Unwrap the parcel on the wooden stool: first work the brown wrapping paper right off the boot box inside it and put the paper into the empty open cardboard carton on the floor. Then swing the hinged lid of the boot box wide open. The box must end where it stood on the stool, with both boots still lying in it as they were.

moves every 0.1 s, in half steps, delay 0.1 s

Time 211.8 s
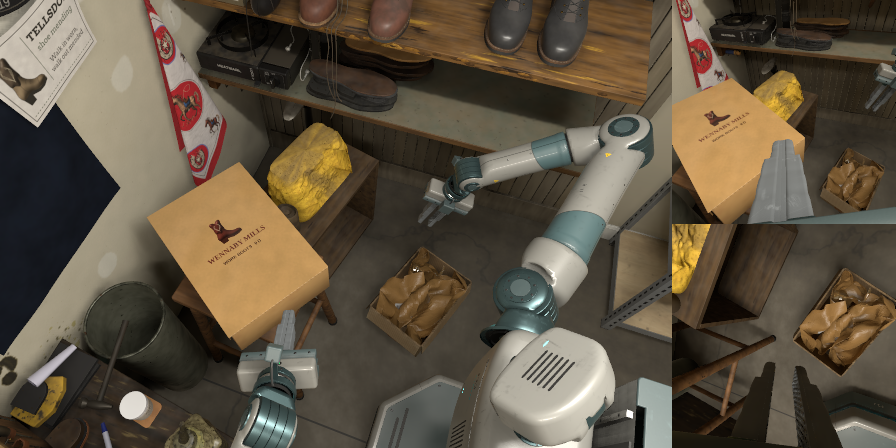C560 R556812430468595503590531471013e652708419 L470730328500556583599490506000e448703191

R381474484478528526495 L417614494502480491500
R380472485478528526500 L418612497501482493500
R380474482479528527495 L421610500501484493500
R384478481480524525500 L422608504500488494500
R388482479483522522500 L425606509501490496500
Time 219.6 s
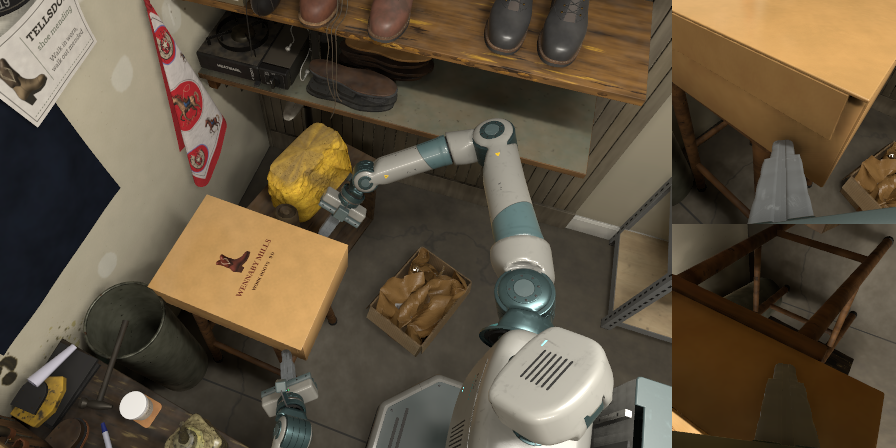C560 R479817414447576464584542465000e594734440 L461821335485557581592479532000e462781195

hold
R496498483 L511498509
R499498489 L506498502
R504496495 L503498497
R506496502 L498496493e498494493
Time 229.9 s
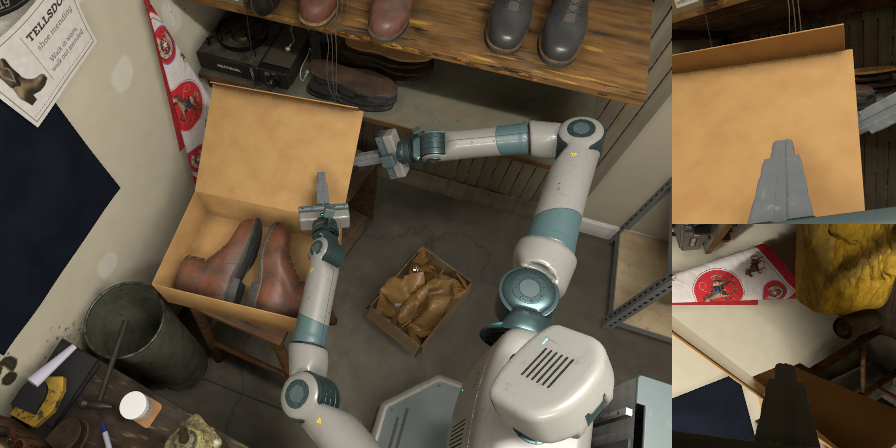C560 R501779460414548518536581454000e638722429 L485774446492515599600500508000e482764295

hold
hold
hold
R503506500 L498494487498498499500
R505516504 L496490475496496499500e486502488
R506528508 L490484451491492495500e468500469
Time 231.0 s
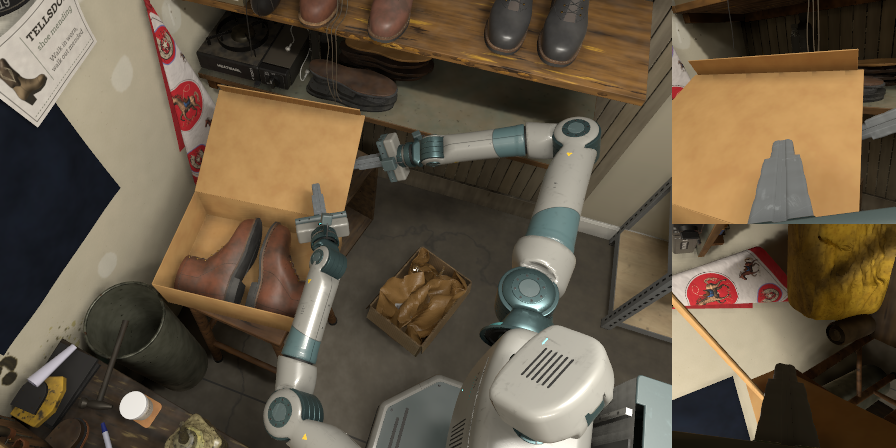C560 R502788463414548518536581454000e636723430 L480770430483527595598495519000e471763283

R505544507 L470510389468472482500e461476463
R503544505 L472520390466470484500e468476469
R502544501 L472522390465470482500e473474476
R500544500 L470524389463470481500e476474479
R500540500 L471524387463468481500
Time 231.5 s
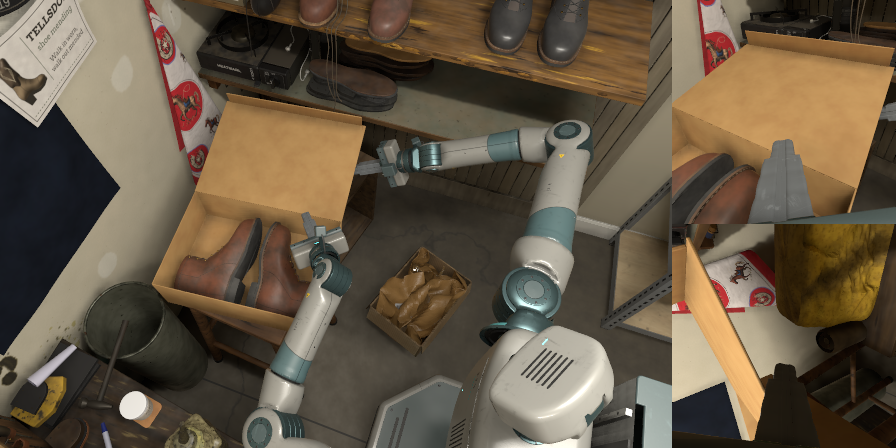C560 R502798465414548518536582454000e634728431 L473773405469553579590490541000e463758275

R500536497 L470526386463468481500
R500532497 L473524386463468481500
R503530497 L474524387463470481500
R501524496 L474526390465470482500
R501518496 L476528394466472484500e489492485
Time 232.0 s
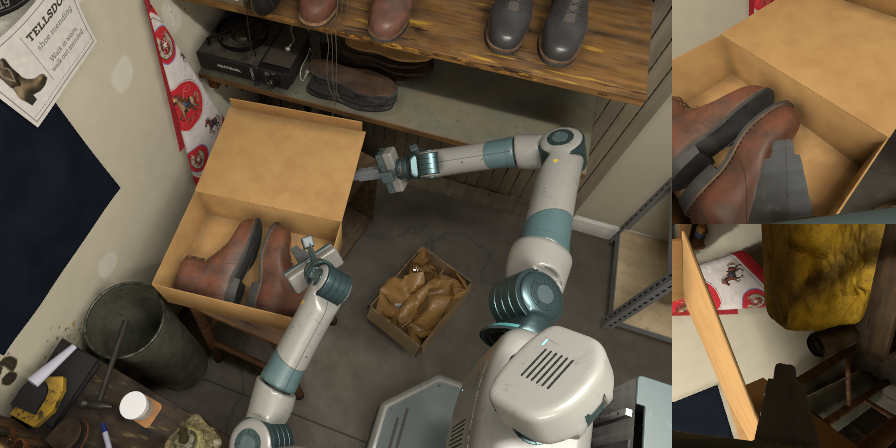C560 R502805465414548518536582454000e633734431 L468778385463572558579492560000e459754271

R501510496e489498506 L478536398471474485500
L480540405474476488500
L482542418478480489500
L485538429481484491500
L491530447485488492500
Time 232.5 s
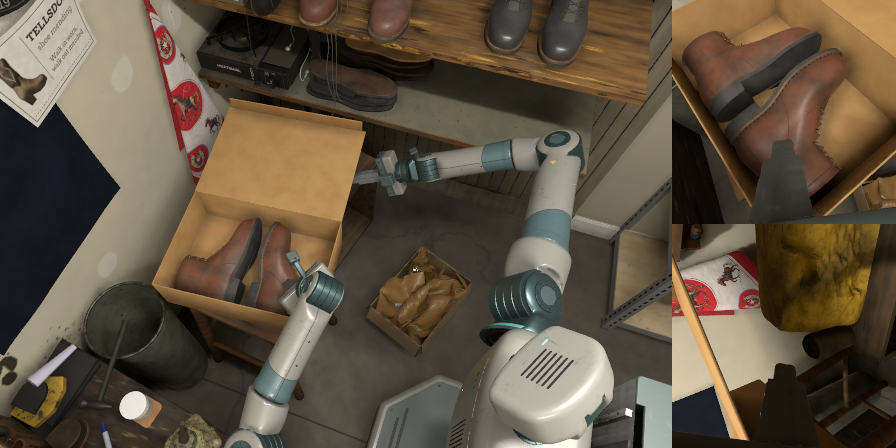C560 R502807464414548518536581454000e632734431 L463787364463586536567498574000e457755265

L495520463490492496500
L497510479494496498500
hold
hold
hold
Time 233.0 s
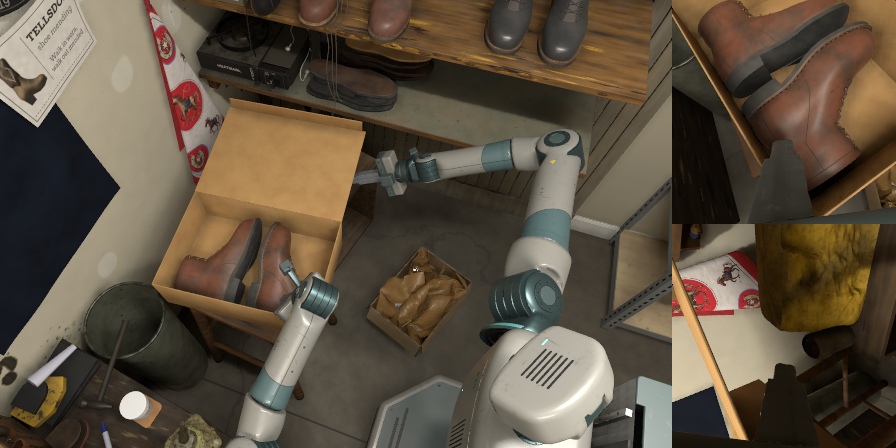C560 R502807465414548518536581454000e632734431 L462790360464588531564500577000e456756264

hold
hold
hold
R503496500
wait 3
R511494494 L503512497
R526496486 L505526494
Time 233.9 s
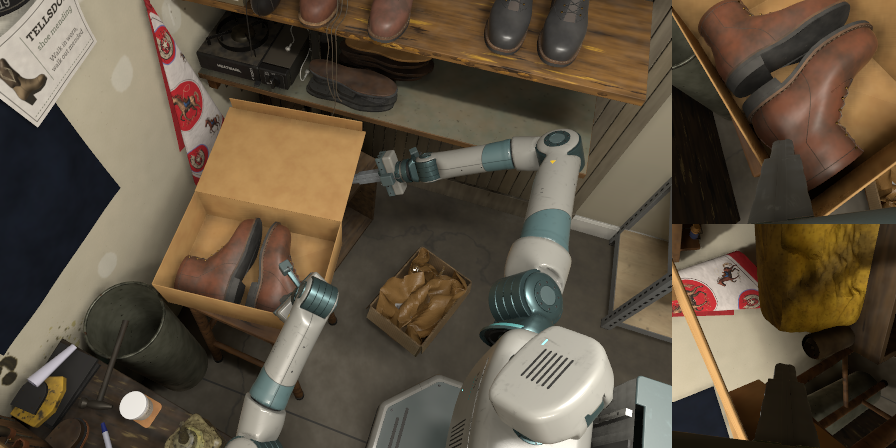C560 R503807464414548518536581454000e632734431 L462791360464588530564500577000e456756264

R551496473 L508538494
R572496460 L509542492
R589496453 L509542492
R596494448500500500510 L506540490
R593492446 L502528483
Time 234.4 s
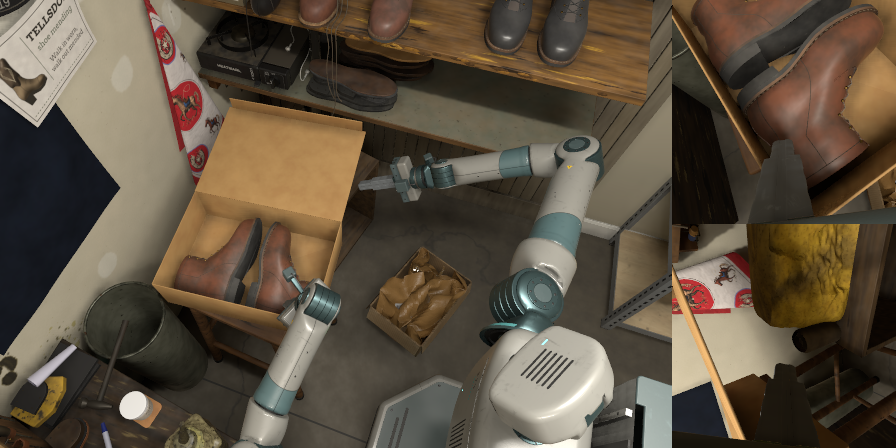C560 R519807456414548518536581454010e646734424 L464800358464588530564500577000e457761262

R584490441500500500528e581492444 L497514476
R570486436e574502443 L495502472
R556480430499498502529e564506445 L494500468
R545476425e557508447 L493498465
R539474422500498500529e555508447 L495498463
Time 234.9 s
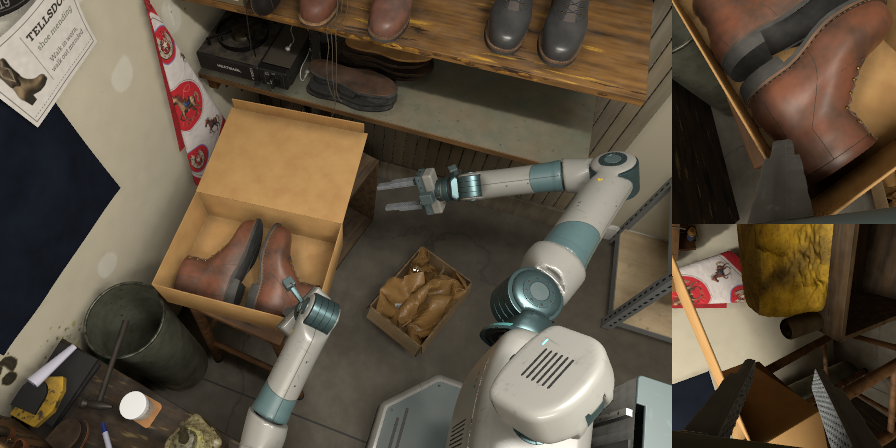C560 R532805443414548518536581454078e662734412 L462801353464588531564500577000e456763257

R533474423e549506450 L495496463
R533474426500500500526e546502450 L496496465
R534474428e543506448 L495496466
R532476430500500500509e543504448 L493496465
R526480443e535504457 L495496466
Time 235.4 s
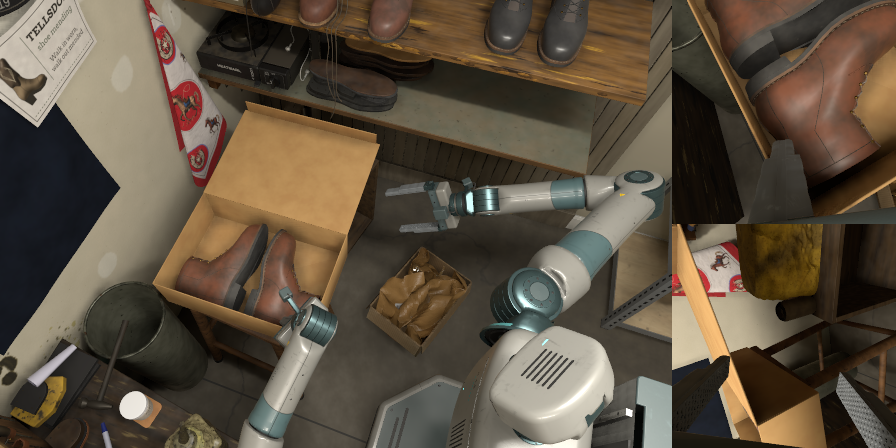C560 R538800430414548518536581454128e673736400 L461801348464588531564500577000e454763251

R518486458e522500472 L495496469
L497496476
hold
R502496494
hold
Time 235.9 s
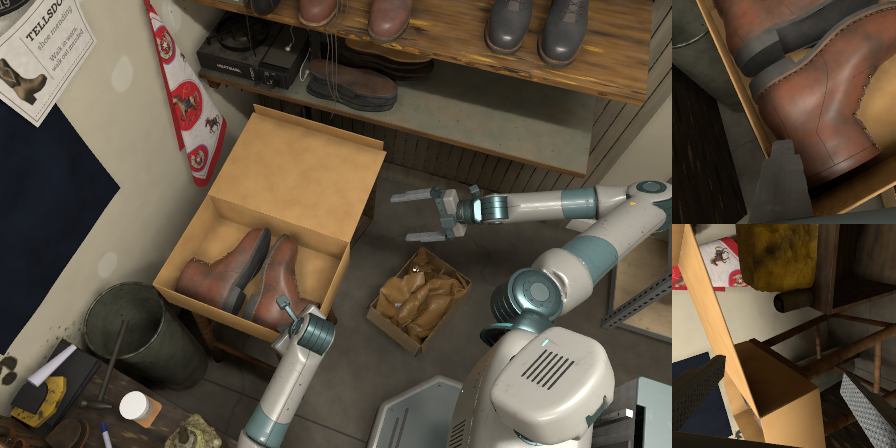C560 R540799425414548518536581454128e676736396 L460801344464588531564500577000e453764248

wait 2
L503492497
L504486498
L507472501
L510458504e493466520
L514442502e481434518
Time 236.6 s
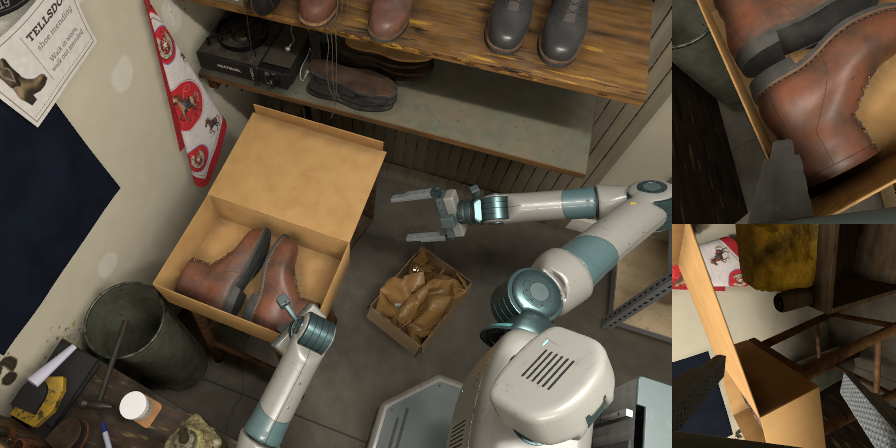C560 R540798424414548518536581454128e676736396 L461798344464588531564500577000e453761249

L518428497500500500510e473400516
L523420486500500500509e468380506
L528418474500500500530e472384499
L538426454e473384485
R500498497 L544432435500500500540e477394472
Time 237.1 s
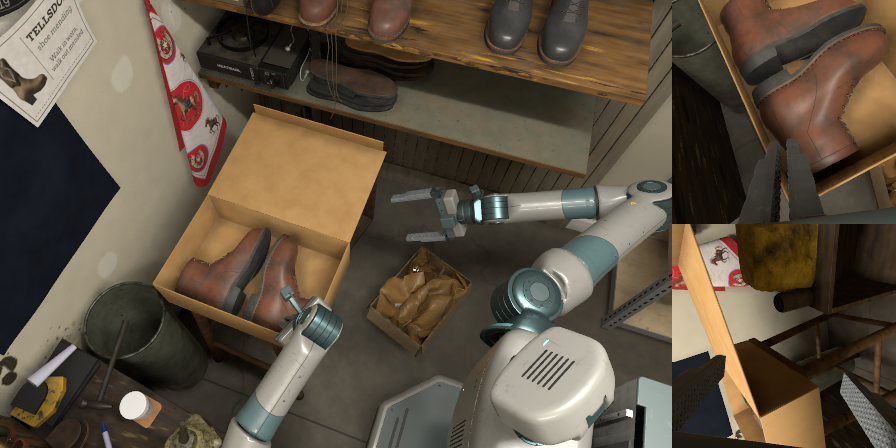C560 R540799424414548518536581454128e676736396 L466782342463588531564500577008e447740250

L550438422498500499540e481390467
L551440414498500499540e486398464
L552442413498500499540e489402461
L551442414498500499540e496400465
L553444416498500499540e499408467
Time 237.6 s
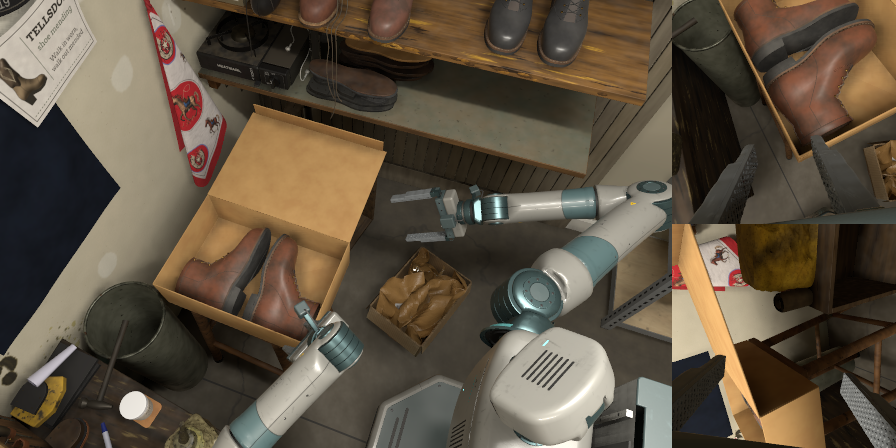C560 R540799424414548518536581454128e676736396 L476770325463588531564500577088e444718242

L551444417498500499539e502420470
L545452428e504422469
L535464442e507424471
L520478465e507444483
hold
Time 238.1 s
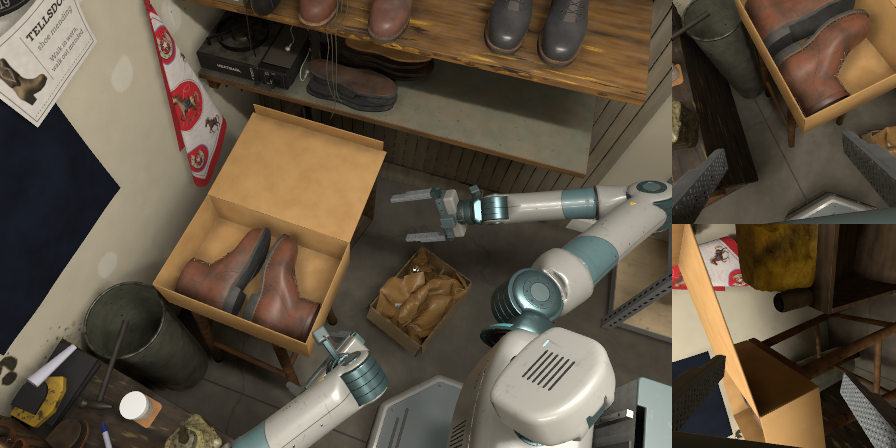C560 R540799424414548518536581454128e676736396 L484761312463588531564500577127e445702236

L504494493
hold
hold
hold
hold
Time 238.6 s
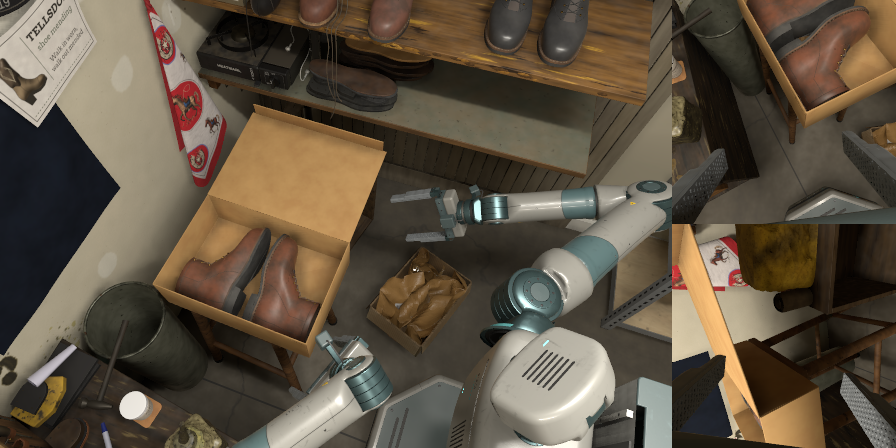C560 R540799424414548518536581454128e676736396 L485761311464588530564500577127e445701236

hold
hold
hold
hold
hold
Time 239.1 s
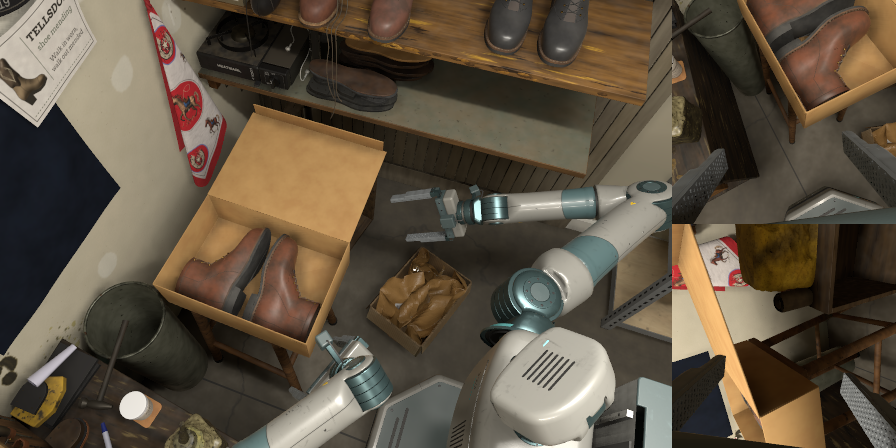C560 R540799424414548518536581454128e676736396 L485761311464588530564500577127e445701236

done
